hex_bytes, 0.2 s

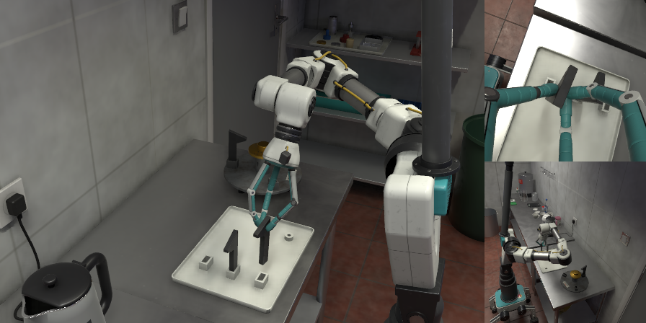R 61 733 991, -25 89 -38, -83 1 56, 5, tips 0 -16 198, 5 3 196, -4 3 197. Base. Camera 897, 1 50 87, 100 -2 0

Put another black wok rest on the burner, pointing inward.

7328947467278089AEEFE8008008008008008007F27EF800800800800
